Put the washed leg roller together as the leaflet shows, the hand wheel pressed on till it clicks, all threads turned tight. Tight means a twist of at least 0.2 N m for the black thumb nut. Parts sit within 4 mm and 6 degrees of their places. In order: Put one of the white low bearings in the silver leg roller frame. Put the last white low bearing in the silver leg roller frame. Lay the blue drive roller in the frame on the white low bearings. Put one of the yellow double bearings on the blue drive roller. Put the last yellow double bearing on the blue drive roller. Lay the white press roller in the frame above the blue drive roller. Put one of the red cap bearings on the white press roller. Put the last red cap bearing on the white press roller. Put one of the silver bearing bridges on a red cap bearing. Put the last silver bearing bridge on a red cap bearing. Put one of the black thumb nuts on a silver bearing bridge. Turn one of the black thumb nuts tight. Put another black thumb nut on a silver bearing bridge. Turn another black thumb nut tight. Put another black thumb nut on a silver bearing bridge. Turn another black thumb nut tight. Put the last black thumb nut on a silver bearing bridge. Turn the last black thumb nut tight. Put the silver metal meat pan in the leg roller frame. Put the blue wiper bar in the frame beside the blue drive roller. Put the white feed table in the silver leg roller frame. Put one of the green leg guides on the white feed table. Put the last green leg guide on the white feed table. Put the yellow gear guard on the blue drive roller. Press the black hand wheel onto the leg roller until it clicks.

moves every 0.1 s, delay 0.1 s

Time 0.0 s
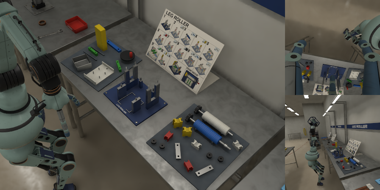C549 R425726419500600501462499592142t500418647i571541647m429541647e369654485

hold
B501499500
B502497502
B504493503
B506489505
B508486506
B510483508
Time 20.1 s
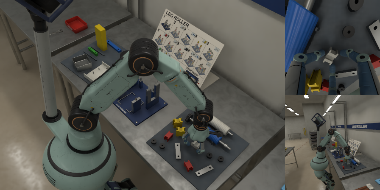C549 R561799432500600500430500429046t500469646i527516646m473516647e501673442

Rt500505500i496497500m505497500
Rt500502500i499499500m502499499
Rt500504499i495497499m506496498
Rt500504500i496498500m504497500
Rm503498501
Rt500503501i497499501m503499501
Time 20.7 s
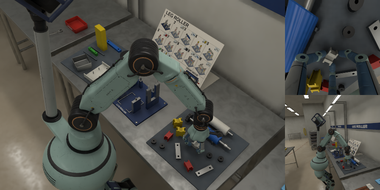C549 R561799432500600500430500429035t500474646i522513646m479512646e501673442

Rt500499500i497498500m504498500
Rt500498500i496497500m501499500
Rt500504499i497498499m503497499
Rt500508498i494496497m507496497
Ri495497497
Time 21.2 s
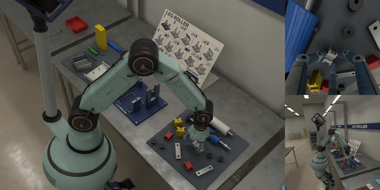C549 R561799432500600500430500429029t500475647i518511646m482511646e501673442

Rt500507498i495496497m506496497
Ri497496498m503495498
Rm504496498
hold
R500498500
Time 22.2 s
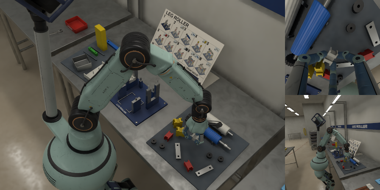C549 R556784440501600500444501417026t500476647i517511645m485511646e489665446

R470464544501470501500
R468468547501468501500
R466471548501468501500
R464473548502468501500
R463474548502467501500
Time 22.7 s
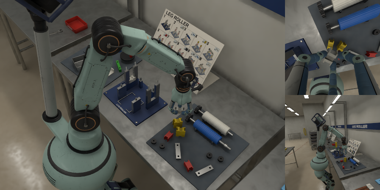C549 R538767465500600502500502400026t500476647i517511645m485511646e467655451

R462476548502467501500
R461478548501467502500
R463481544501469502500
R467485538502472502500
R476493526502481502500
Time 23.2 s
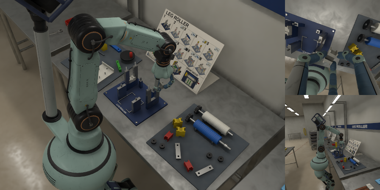C549 R518755490498600503556503417026t500476647i517511645m485511646e453652448

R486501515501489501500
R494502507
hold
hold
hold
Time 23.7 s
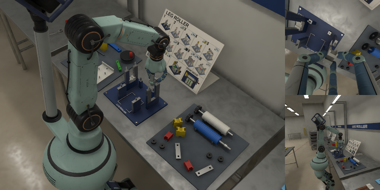C549 R515755494497600503563504423026t500476647i517511645m485511646e453652448

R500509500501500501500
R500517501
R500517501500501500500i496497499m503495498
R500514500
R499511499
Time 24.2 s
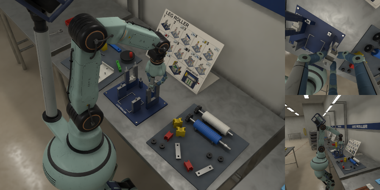C549 R515762494496600504563505422026t500476647i516511645m484511646e456653450

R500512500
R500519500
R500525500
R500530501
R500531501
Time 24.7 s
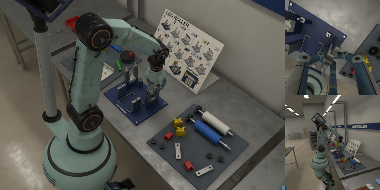C549 R514774494496600504563505422026t500475647i515511645m484511646e462655454

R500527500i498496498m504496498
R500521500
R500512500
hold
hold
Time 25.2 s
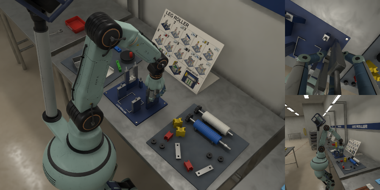C549 R514783494496600504563505422026t500475647i516511645m485511646e467657458

hold
Rt500503499i499498499m502498499
Rt500501500i499500500m499500500
Rt500498500i502501500m498501500
Rt500496500i504502500m496502500
Rt500495499i507503500m493503500
Rt500497500i507502501m493502501
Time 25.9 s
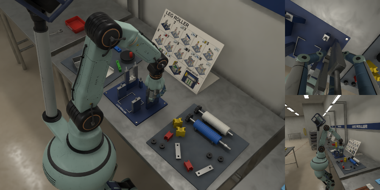C549 R514783494496600504563505422032t500472647i518513645m482513646e467657458

Rt500499500
Rt500501500
R500493500i502500501m498500500
R500481500
R502467499500498500500
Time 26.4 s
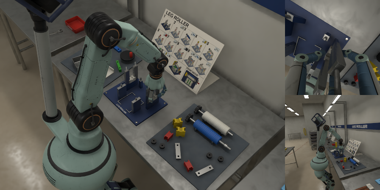C549 R514781494496600504563505422041t500471647i525514646m476514646e465656456

R506455496500496500500
R514450492499491499500t500488500i510506500m490506500
R524452486497483498500t500483500i515509500m485509500
R534461480496476497500
R543473475496470495500
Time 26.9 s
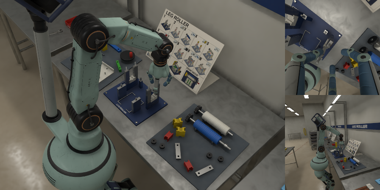C549 R522757489498600501577502436067t500458647i535520647m465520647e457653450

R548485471496466494500
R548496469497465494500
R547505469498465493500
R548512469499464492500
R547518469500465492500
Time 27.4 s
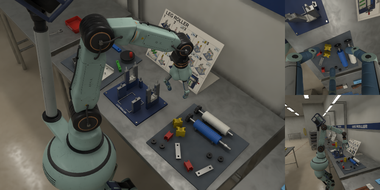C549 R548753473509600500599491495076t500454647i540523647m460523646e466655451

R545525469500466493500
R543531470501467493500
R541538472502469494500
R535543476502474495500
R526547481502480495500
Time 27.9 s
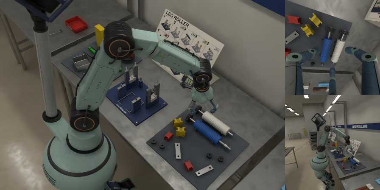C549 R571769457517598512583479553076t500454647i540523647m460523646e488664448

R517543487501486496500
R508533494500493498500
R503521498
hold
hold
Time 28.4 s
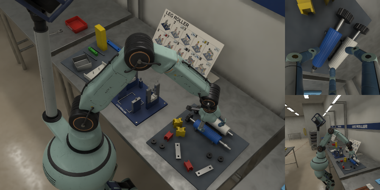C549 R578786452518597516571476566076t500454647i540523647m460523646e498671446

hold
R499509500
R499518500
R500521500
R500520500
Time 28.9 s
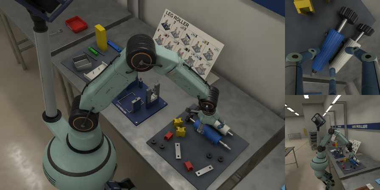C549 R577791452518597516571476566076t500454647i540523647m460523646e501673446

R500516500
R500512500
R500506500
R500502500501500500500
hold
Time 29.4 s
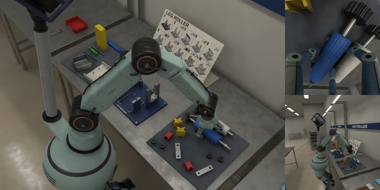C549 R578797452518597516571476566076t500454647i540523647m460523646e504675446

Rt500506500i495497500m505497500
Rt500512500i490494500m510494500
Rt500512500i490494500m510494500
Ri490494500m510494500
Rt500504498i495497498m504498498
